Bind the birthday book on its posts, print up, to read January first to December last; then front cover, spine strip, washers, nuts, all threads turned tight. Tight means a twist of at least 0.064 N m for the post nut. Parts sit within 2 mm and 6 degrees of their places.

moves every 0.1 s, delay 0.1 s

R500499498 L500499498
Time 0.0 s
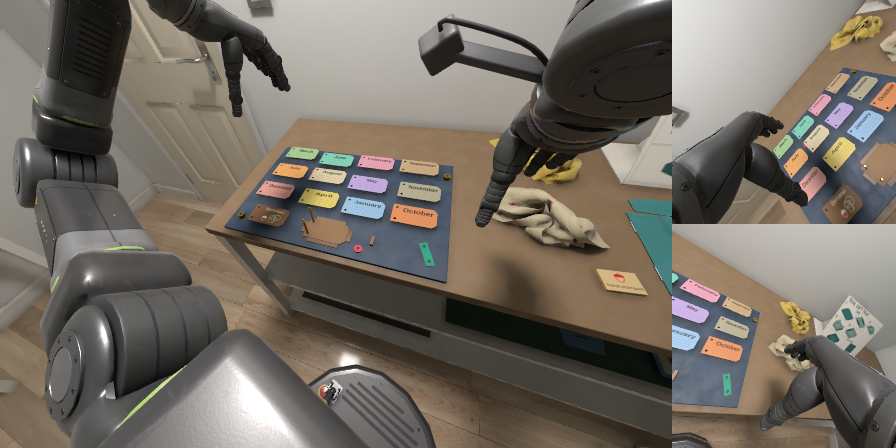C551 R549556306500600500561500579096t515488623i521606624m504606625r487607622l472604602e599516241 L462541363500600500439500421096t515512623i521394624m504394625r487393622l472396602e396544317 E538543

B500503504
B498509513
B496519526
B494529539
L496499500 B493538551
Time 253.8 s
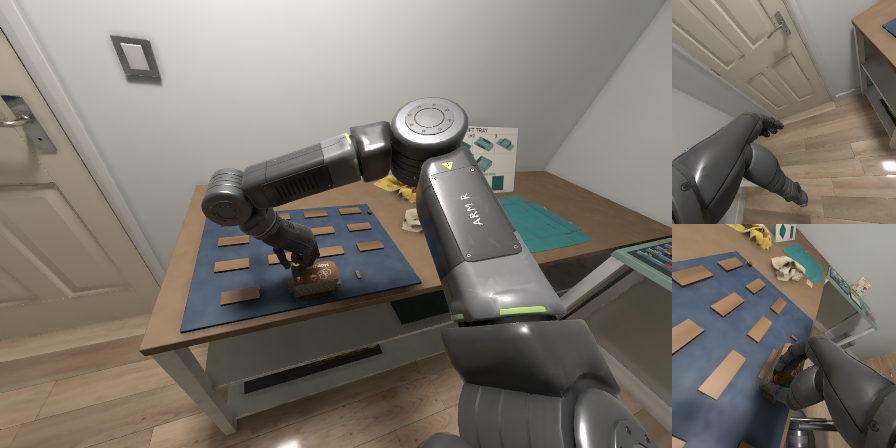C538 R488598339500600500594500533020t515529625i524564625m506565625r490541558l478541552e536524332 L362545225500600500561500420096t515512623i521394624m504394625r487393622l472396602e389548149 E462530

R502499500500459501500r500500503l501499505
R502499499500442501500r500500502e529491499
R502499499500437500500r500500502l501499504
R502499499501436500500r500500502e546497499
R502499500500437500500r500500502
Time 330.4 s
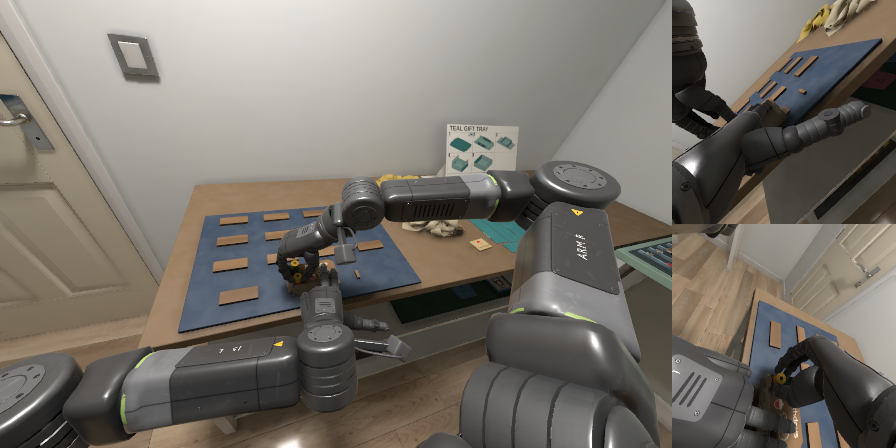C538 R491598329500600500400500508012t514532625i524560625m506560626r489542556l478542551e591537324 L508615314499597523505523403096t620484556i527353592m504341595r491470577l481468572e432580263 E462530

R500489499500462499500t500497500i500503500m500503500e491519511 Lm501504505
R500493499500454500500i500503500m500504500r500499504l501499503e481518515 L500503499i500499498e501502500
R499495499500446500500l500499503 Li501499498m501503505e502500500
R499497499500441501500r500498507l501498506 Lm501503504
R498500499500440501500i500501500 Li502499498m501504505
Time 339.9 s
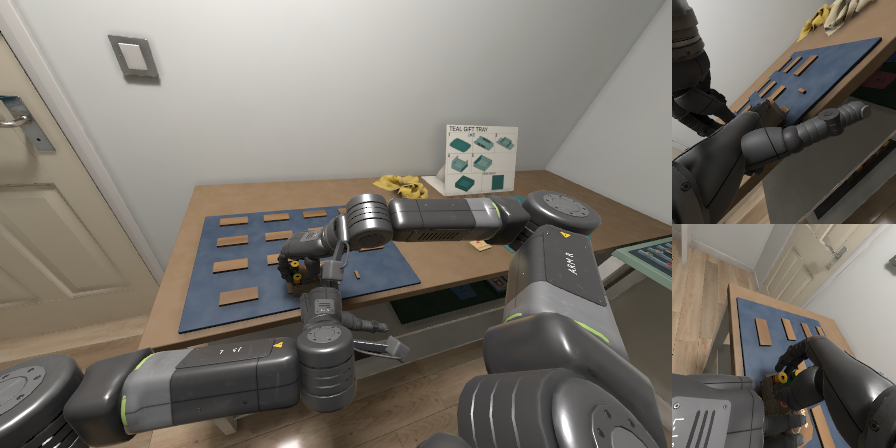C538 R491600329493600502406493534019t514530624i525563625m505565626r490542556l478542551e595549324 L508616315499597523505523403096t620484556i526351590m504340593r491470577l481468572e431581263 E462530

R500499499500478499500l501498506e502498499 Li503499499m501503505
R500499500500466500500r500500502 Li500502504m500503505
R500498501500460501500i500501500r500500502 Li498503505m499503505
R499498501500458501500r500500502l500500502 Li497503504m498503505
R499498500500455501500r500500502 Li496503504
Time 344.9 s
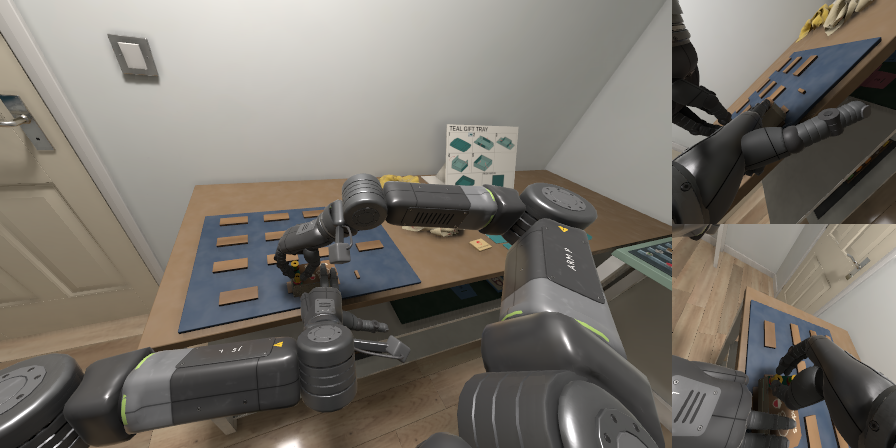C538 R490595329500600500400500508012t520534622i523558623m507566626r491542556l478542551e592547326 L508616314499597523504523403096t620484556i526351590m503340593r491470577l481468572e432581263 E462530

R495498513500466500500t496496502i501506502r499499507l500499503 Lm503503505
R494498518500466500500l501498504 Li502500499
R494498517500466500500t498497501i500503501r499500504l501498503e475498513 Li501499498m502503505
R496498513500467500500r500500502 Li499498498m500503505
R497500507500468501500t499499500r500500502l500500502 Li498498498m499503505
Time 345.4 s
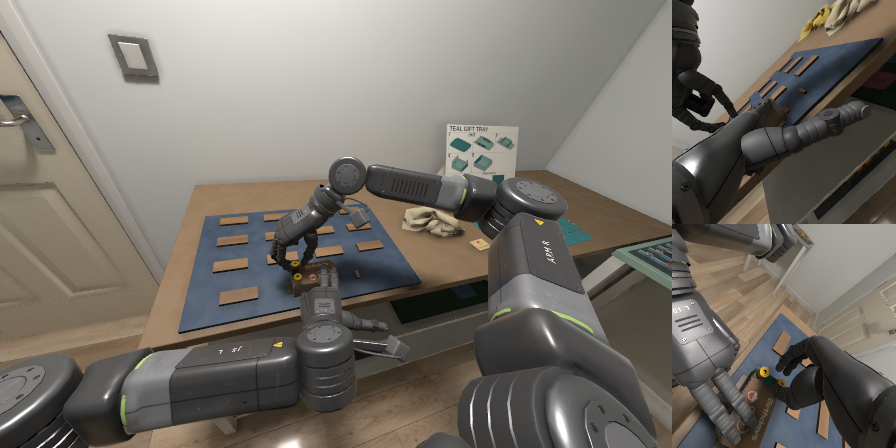C538 R489595336500600500409500460019t516530625i524564625m507565626r490540563l479539556e584547330 L508616315499597523505523403096t620484556i529352591m506340594r491470577l481468572e432581263 E462530

R498505503500471501500r500500502 Li496499498m497503505
R499510501498476503500l500500501 Li497501502m496503505
R500513501496483505500l500500501
R501511500496491504500l500500501 Li501500501
Li502502503m499503505
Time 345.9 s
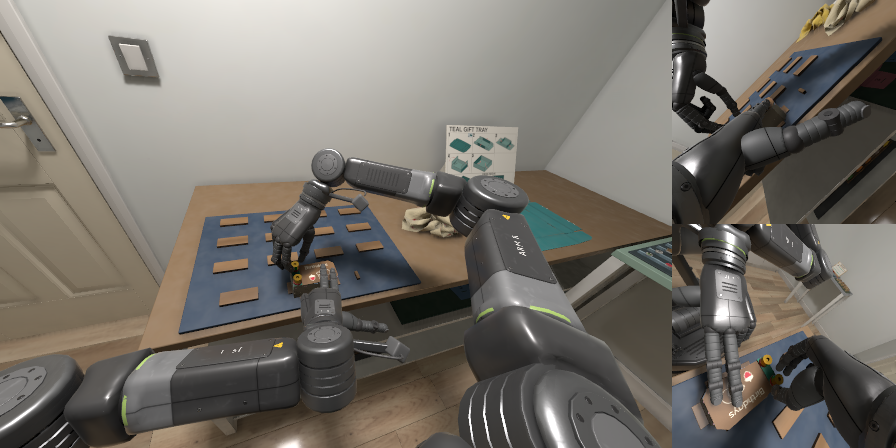C538 R488598338497600496435495425020t515529625i523564625m507565626r490540566l479539559e574550335 L508616315499597523504523403096t620484556i526351590m503340593r491470577l481468572e432581263 E462530

Li504503504m501503505
Lm502503505
Li503503505m503503505
Rt500505500i500495500m500495500
Rm500494500 Li500503505
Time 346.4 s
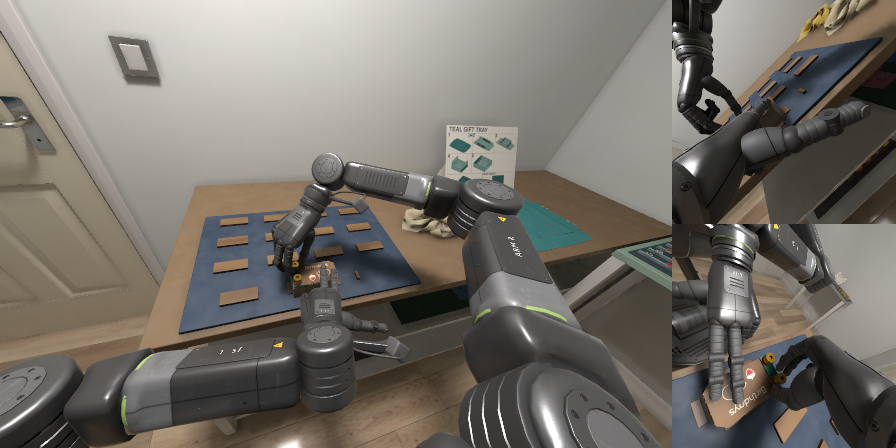C538 R488600338495600495437493423020t515529625i523564625m507565626r490540566l478539559e574551335 L508616315499597523505523403096t620484556i529352590m505340593r491470577l481468572e432581263 E462530

Rt500505500i500494500m500494500 Li498502503
Rt500500499i500494500m500494500 Li496501501m499503505
Rt500502499i500498499m500498499 Li496502503m498503505
Rt501510497i499496498m499496497r500500499l501500499 Li496503504m498503505
Rt501518495i499494497m499494496r500500497l501500497 Lm498503505
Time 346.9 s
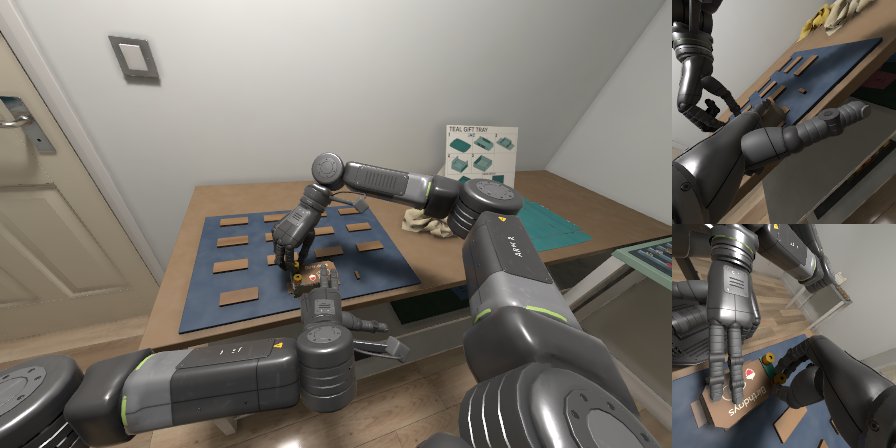C538 R488600338495600495437493423012t515531624i524559626m507558626r490540566l478539559e574551335 L508616315499597523505523403096t620484556i527352591m504340594r491470577l481468572e432581263 E462530

Rt502521493i498491497m499492496
R500498499500507500500t502519494r500500497 Li500503505m500503505
R500498499500526500500t502517494m500491496r500500497l501501497e524497491 Li502503505m501503505
R501498498500543500500 Li503503505m503503505
R502498498500551500500i498490496r500500497 Li504502503m503503505
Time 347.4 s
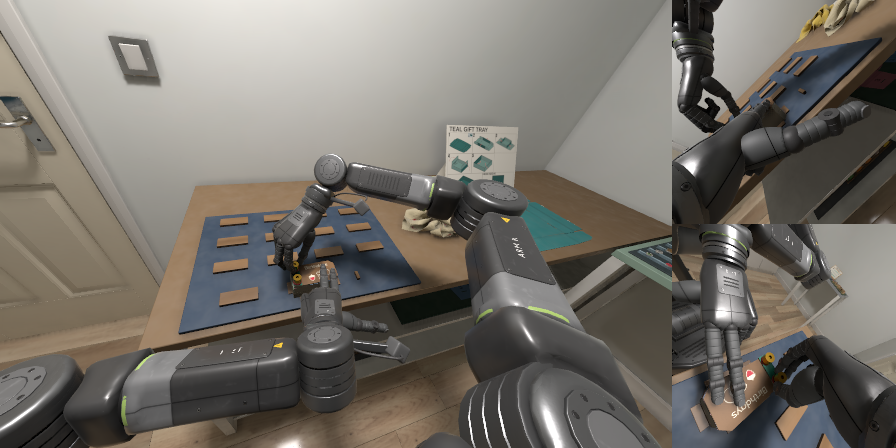C538 R488600338495600495428493431009t515535624i524559626m506559625r490540562l479539556e577551334 L508616315499597523504523403096t620484556i526352591m503340594r491470577l481468572e432581263 E462530

R501498498500550500500m499491496r500501497l500500498 Lm503503505
R500499498500546500500e524495486 Li502501501
R500499498500543501500 Lm500503505
R499498498500541501500t506517494r500501498l500501499 Li499500500m499503505
R499499498500541500500 Li498498498m497503505
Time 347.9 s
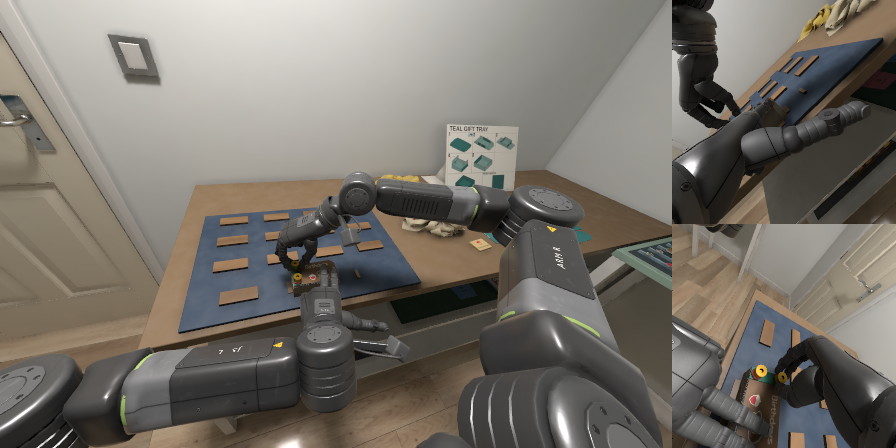C538 R488600338494600500400494502008t512535624i524558625m506559625r490541559l479540553e591548326 L508615315499597523505523403096t620484556i529352592m506341594r491470577l481468572e431581263 E462530

R499499498500542499500e493503504 Li497498498m496503505
R499498498500545500500t509517494r500501498l500501499 Li497499499
R499499499501549500500 Li497502502m497503505
R499498500501540501500m499488494 Li499502503m498503505
R499498500501523501500 Li502503505m499503505
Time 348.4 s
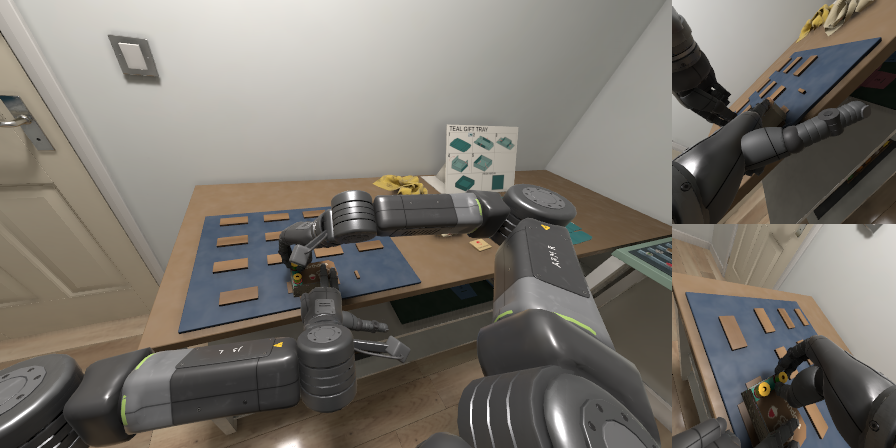C538 R488600338495600504426494567008t513535624i524558625m506560626r490542556l478541551e587549329 L508616315499597523504523403096t620484556i525351590m503340593r491470577l481468572e431581263 E462530

Li503503505m500503505
Rt503517494i499494498m500488495r499501500 Li503503505m501503505
Rt498515495 Li504503504
Li503502503m500503505
R501499500t498511496i499497499m500491496 Li503501501
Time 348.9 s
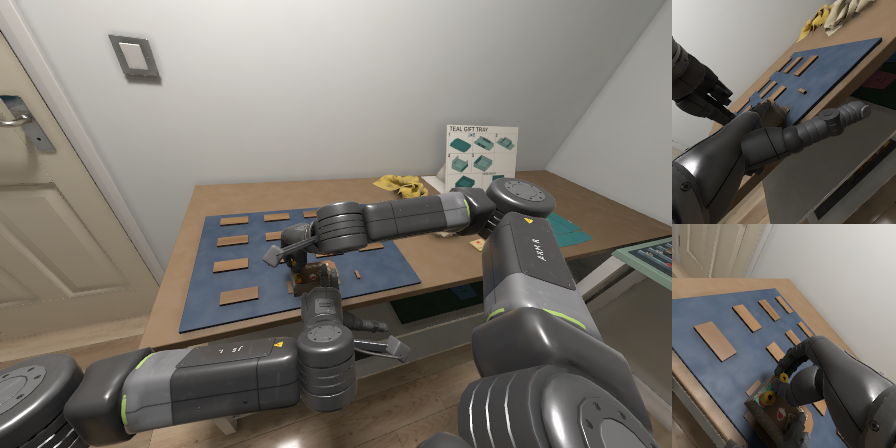C538 R488599338495600506440492580006t520537624i523555624m505560626r490543556l478541551e582548331 L508616315499597523504523403096t620484556i527352591m505340594r491470577l481468572e432580263 E462530

Rt499504499i500499500m500497499 Li501500501m498503505
Rt500499500i500501500m500501500 Li499500500m497503505
Rt500499500i500501500m500501500 Li498499500
Rt500498500i500502500m500502500 Li497503504m496503505
Rt500498499i499502499m500502499
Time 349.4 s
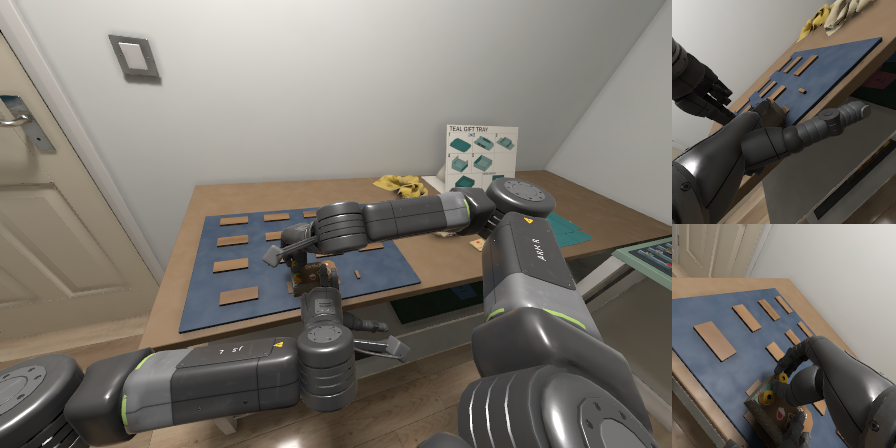C538 R488599338495600506441492580010t520534624i524558625m505561626r490543556l478541551e582548331 L508616315499597523504523403096t620484556i527351590m504340593r491470577l481468572e432581263 E462530

Rt500497499i499502499m500503499 Li498502503m498503505
Li500500499m500503505
R500499499500497500500 Li501499498m502503505
R500499499500481499500t500500501 Li503499498m504503505
R500500499499464499500 Li504499498m504503505
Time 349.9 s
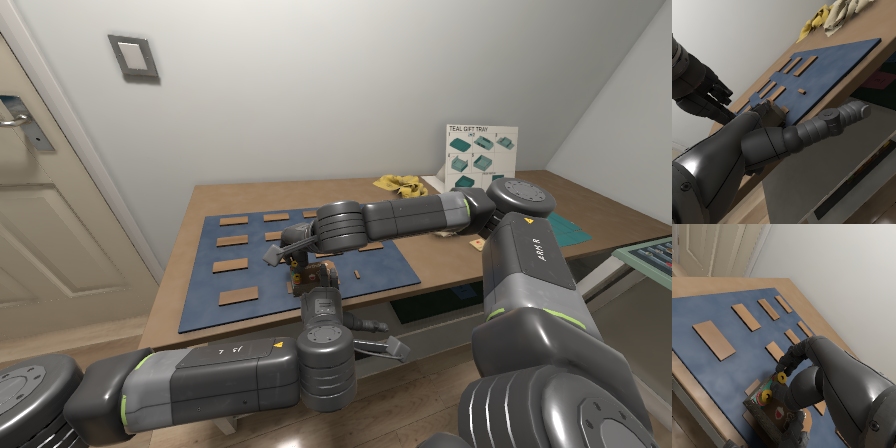C538 R488599338495600506440492579016t520531623i523561624m506564625r490543556l478541551e583548331 L508616315499597523504523403096t620484556i526352591m503340594r491470577l481468572e432581263 E462530

R501499500499456500500t500501500
R501498500500456501500 Li502499498
R500498501500458501500 Li500499498m501503505
R499498501500458501500e502499499 Li498498498m500503505
R499498501500459501500 Li497498498m498503505
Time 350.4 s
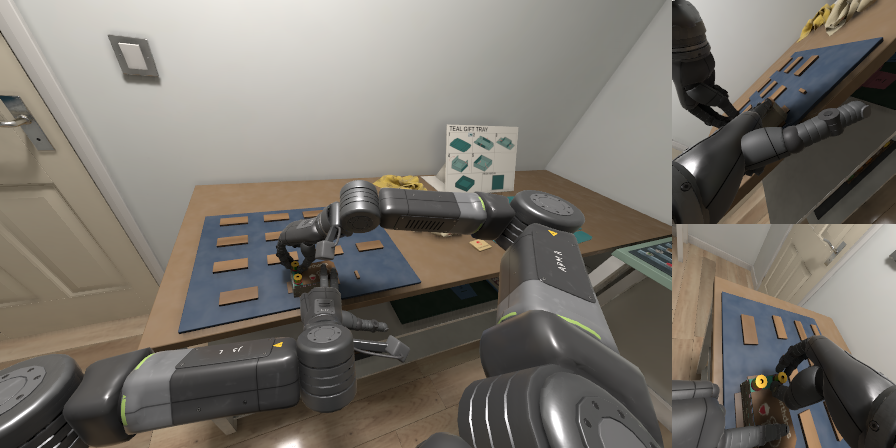C538 R488600338494600502404494528015t520532623i523561624m506565625r490543556l478541551e592551326 L508616315499597523505523403096t620484556i529352591m506340594r491470577l481468572e431581263 E462530

R499498500501462501500e491504506 Li496499499m497503505
R499498499500475501500i500499500 Li498502503m497503505
Ri500498500 Li500502503
R500499498 Li503503505
Ri500499500 Lm499503505
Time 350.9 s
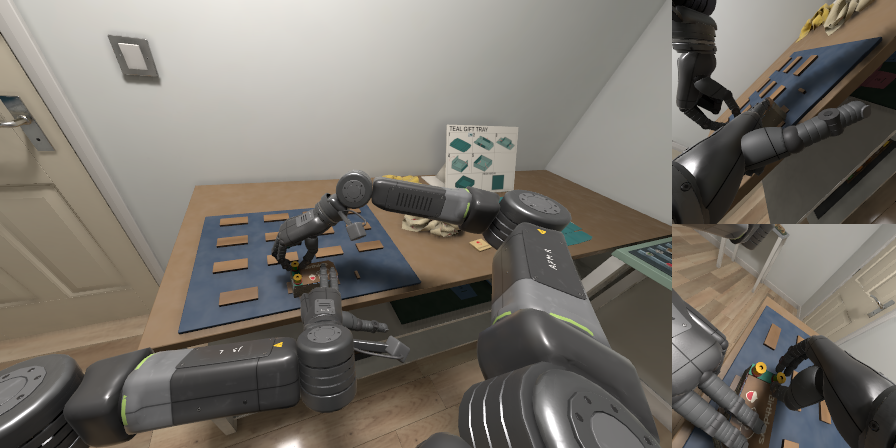C538 R488599338493600498402493480016t520532623i523561624m506565625r490543556l478541551e589552328 L508616315499597523504523403096t620484556i525351590m503340593r491470577l481468572e431581263 E462530

Rt496498501i501502501r500499502l500499502 Li503503505m500503505
Rt495496501i500503501m501496500r500497510l501498509 Li503502503m501503505
Lm501503505
Rt498498500m501496500r500499507 Li502503504m501503505
Rm500495500 Li501503504
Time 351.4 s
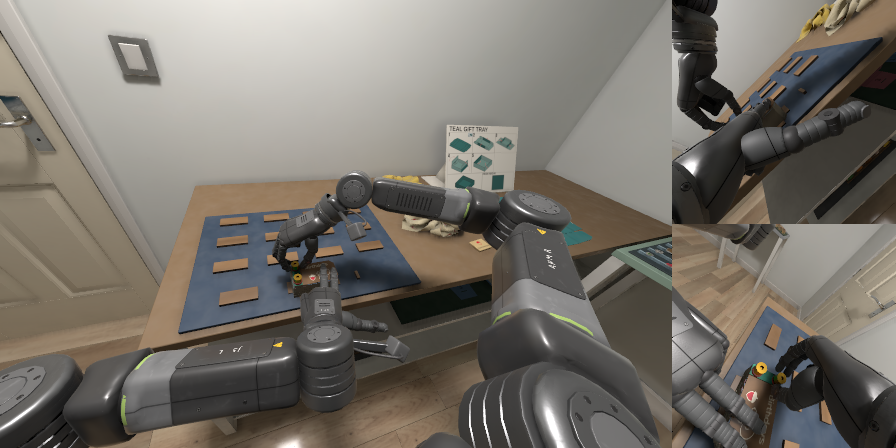C538 R488600338493600498402493480018t516529624i524563625m506562625r490540564l479539558e589552328 L508616315499597523505523403096t620484556i528352591m505340593r491470577l481468572e431581263 E462530

Rm500495500 Li499503504
Rm500495500 Li498503505m499503505
Rt500506499i500497499m500498499l500500499 Li497503505
Rt501514496i499493498m499495496r500500497l500500497 Li496503504m498503505
Rt502522493i499490496m499491494 Li497501502
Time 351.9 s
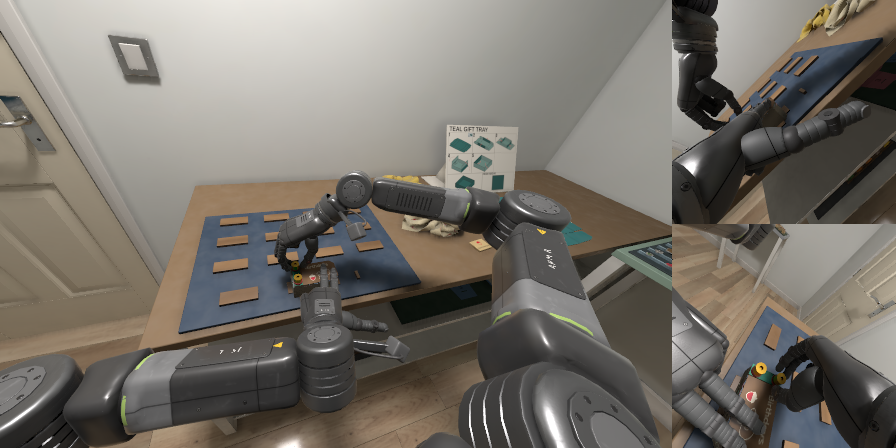C538 R488600338493600498402493480016t515529624i523563625m507558626r490540566l479539560e589552328 L508616315499597523505523403096t620484556i528352592m505340594r491470577l481468572e432581263 E462530

Rt501516495i499493498m499492496r500500497 Li497502503
R500499499501509500500t501511497i499495499r500500497l501501498 Li499503505
R500499498501524499500i499494499m500494498l501501498 Li501502503m501503505
R501499497500536499500r500500497l501501498 Li502502502m502503504
R500499497500542500500i499493498r500501497l500500498 Li503502503m503503504
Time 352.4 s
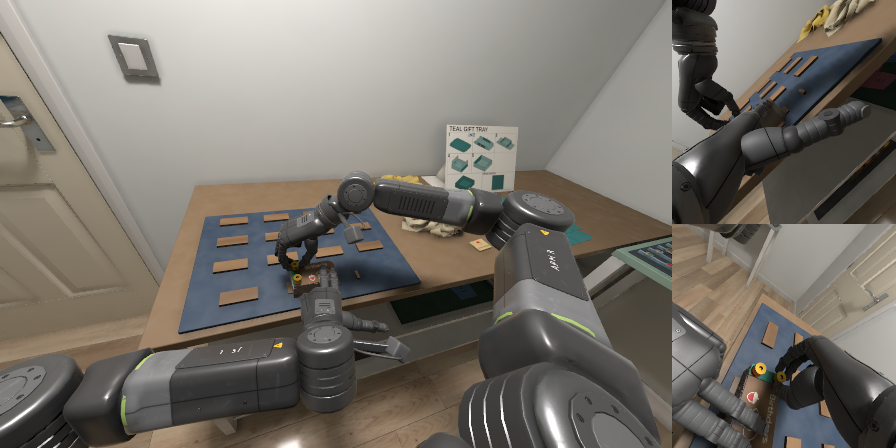C538 R488600338493600500401494492009t515534623i523560625m506556624r490540561l479540556e590552327 L508616315499597523504523403096t620484556i526352592m503341594r491470577l481468572e431581263 E462530

R500500498500543500500t503513496i499493497m500493497l500500498 Li503501502m503503505
R500500497500545500500t505515495i498492497m499491496r500501497l500500498e493503505 Li503499499
R499499497500547500500t506517494i498491496l500501498 Li502499498
R498499497501540501500i498490496r500501498l500501498 Lm500503505
R498498498501523501500t507516494 Li498501502m499503504
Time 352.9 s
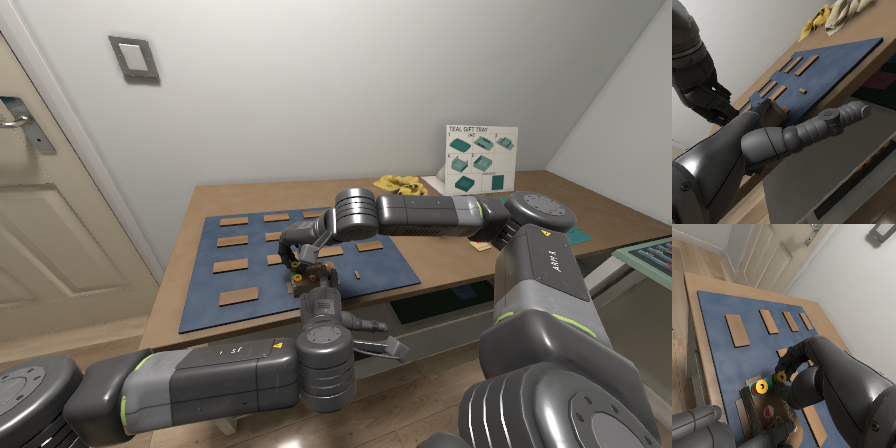C538 R488600338495600504420494559008t512535623i524559625m505557625r490541558l478541553e589552328 L508616315499597523505523403096t620484556i529351590m506340594r491470577l481468572e431581263 E462530

Rt508516494r500501499 Li496503504m498503505
R499498498 Li496503504m498503505
R499499498500500499500 Li496503504
Rt509516494i497489496m500496498r500501499 Li497503504
Li498503504m502503505
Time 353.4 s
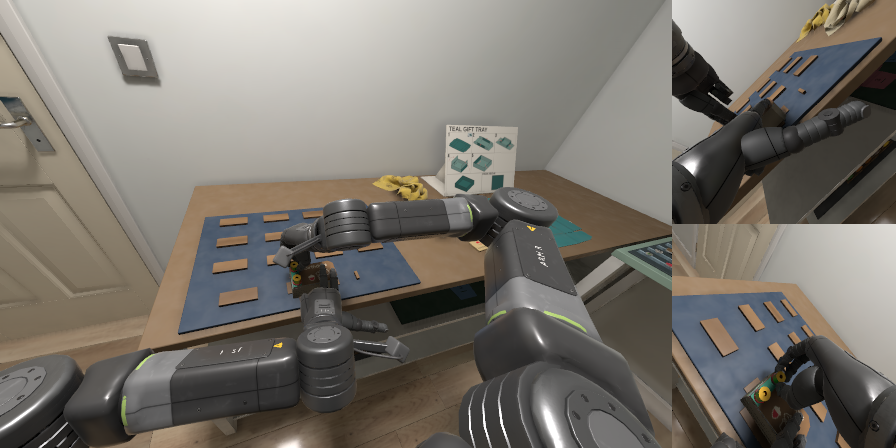C538 R488600338495600505434493574005t512536622i524560624m505553623r490542556l478541551e585552330 L508616315499597523505523403096t620484556i526352590m503340593r491470577l481468572e431581263 E462530

Li500503505m503503505
Rt509514495i498489496m500497498 Li502503505m504503505
Rt504507498i499495498m500499499 Li503504505m504503505
Rt499500500i501500500m500501500 Li503503504
Rt500499500i500501500 Li503501501
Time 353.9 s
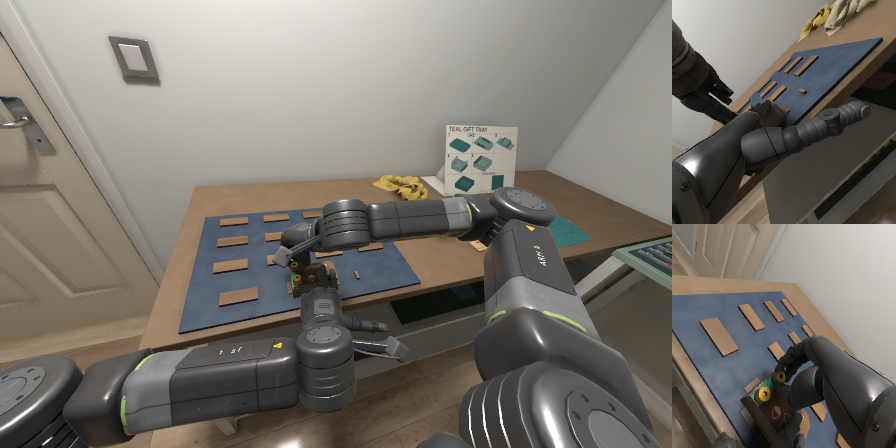C538 R488600338495600505434493575006t512535623i524560625m505554623r490543556l478541551e585552330 L508616315499597523505523403096t620484556i527352592m505340594r491470577l481468572e431581263 E462530

Rt501499500i500502500m500502500 Li502499498
Rt501498500i500503500m500502500 Lm500502503
Rt501498500i500503500m500503500 Li500498498m499502503
Rt501498500i500501500 Li498498498m497502503
Ri500499500m500502500 Li497498498m497503505
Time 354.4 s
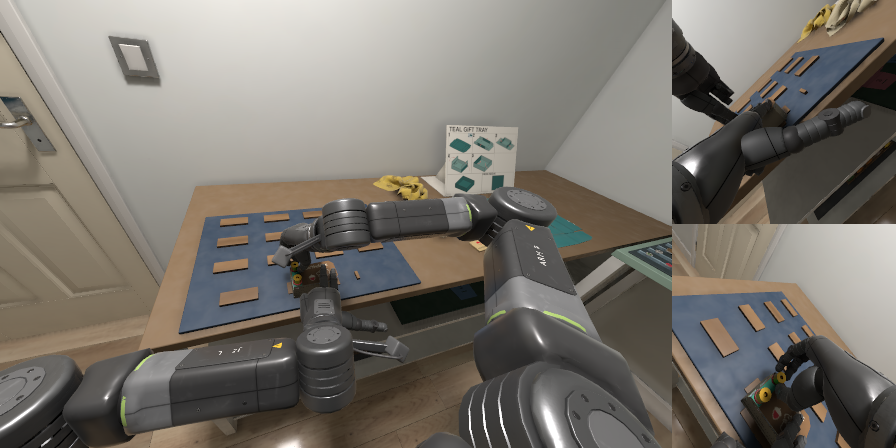C538 R488600338495600505434493575013t511532623i524563625m505557624r490543556l478541551e585552330 L508616315499597523505523403096t620484556i529352591m505340594r491470577l481468572e431581263 E462530

R500499499500487500500 Li496501501m496503505
R500499499500469499500t500501500 Li497502503
R501499500500456500500 Li499503505m499503505
R501498500500455501500m500499500 Li502503505m500503505
R500498500500457501500 Li503503505m502503505
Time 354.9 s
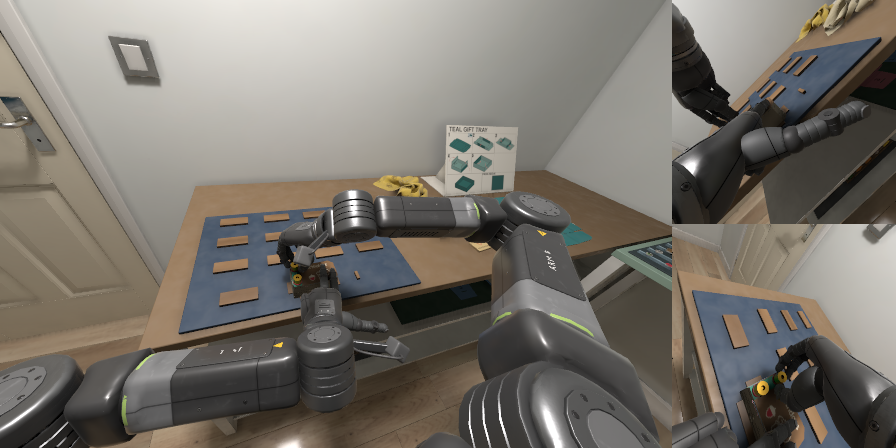C538 R488600338495600503413494549014t512532623i524562625m505559624r490543556l478541551e590553327 L508616315499597523504523403096t620484556i525351590m503340593r491470577l481468572e431581263 E462530

R499498500500457500500 Li504503504m503503505
R499499500500458500500m500498499 Lm504503505
R500499499500467501500 Li503501502
R500499499500482501500 Li503500500m502503505
Li501499499m500503505
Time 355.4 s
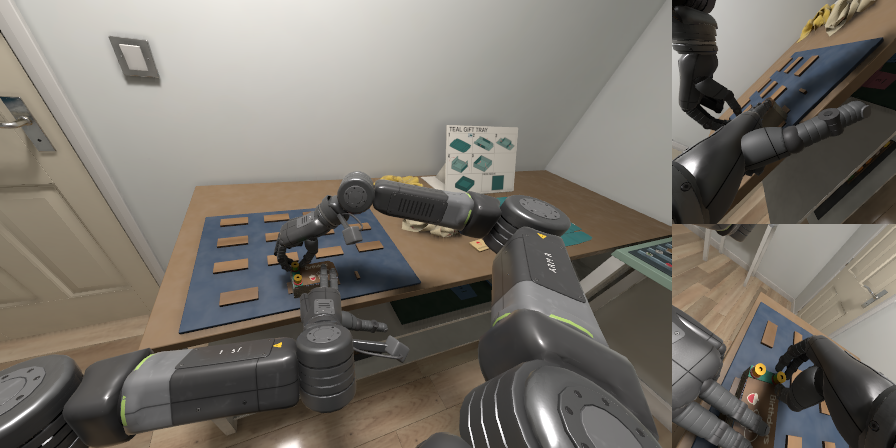C538 R488600338493600499402493482013t512532623i524562625m505558623r490543556l478541551e589554328 L508616315499597523505523403096t620484556i529352591m506340594r491470577l481468572e431581263 E462530

Li500500501m498503505
Rm500500501 Li497501501m496503505
Rt503500502i500499501m501504502r500497510l501498508 Li496502503m496503505
Rt503502502i500497501 Li496503504m496503505
Ri500496500
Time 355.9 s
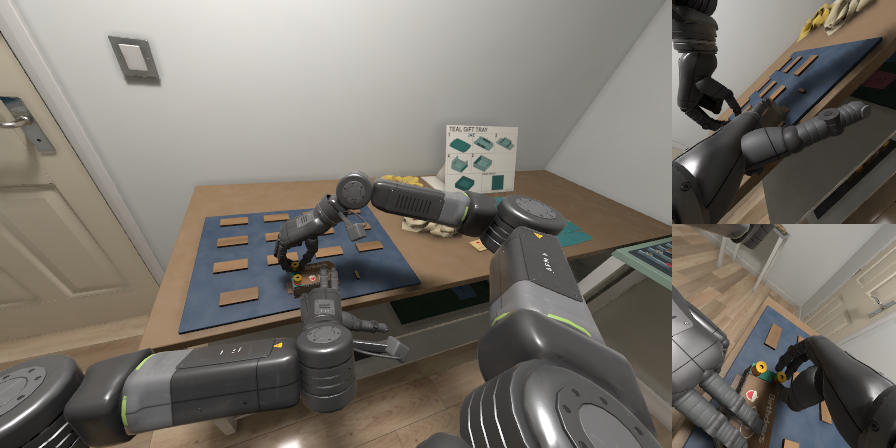C538 R488600338493600499402493480013t512532623i524562625m505559624r490542557l478541553e589554328 L508616315499597523505523403096t620484556i527351590m504340593r491470577l481468572e431581263 E462530

Rt501506500i499494500 Li499503505m499503505
Ri499499499 Li501503505m501503505
Rt501509497i499495498m500497499 Li503503505m503503505
Rt502516494i498492496m500493497r500500497l500500497 Li503503505m504503505
Rt502517494i498490497m500492497 Li504502503m504503505
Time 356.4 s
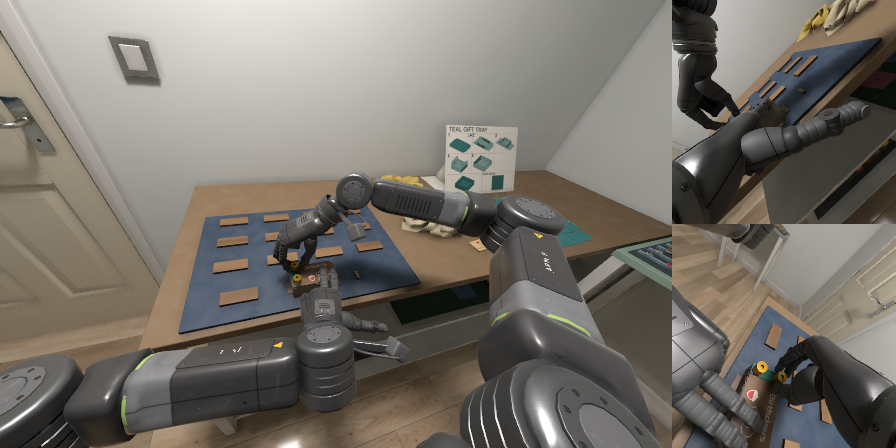C538 R488600338493600499402493480011t514534625i524561626m506561625r490540566l479539559e589554328 L508616315499597523504523403096t620484556i526352591m504340593r491470577l481468572e431581263 E462530

R499498499500503500500t502514496i498492498m500495498r500500497l501500497
R500498498500517500500t502516494i499491497m500494497r500500497l501501498 Li502501501
R500498498500533500500m500495498l501501498 Li500501501m500503505
R500498497501542500500r500500497l500500498 Li498501502m498503505
R499498497500543500500t504517494i498491497m499493497r500500497l500500498 Li496503504m496503505
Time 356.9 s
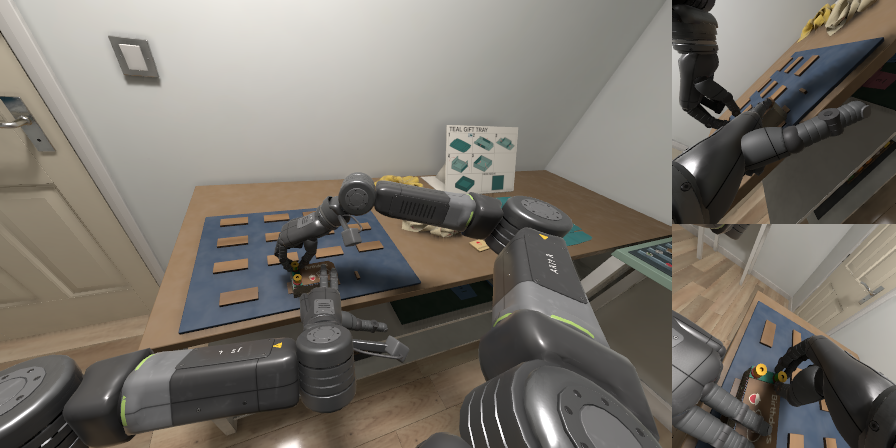C538 R488600338494600500400494500008t513536624i525559625m506560625r490540561l479540555e591554327 L508616315499597523505523403096t620484556i529352591m506340594r491470577l481468572e431581263 E462530

R499498497500543500500t506519493i497490497m499491496l500500498 Li496503504m496503505
R498499498500547500500t508519493r500501498l500501498
R498498499501545500500t510516494i497492497l500501498 Li498503504
R499498500501531501500t509514496i498494498m500490496r499501498 Li499503505m499503505
Rt509515495m500491496r499501499l500501499 Li501503504m501503504
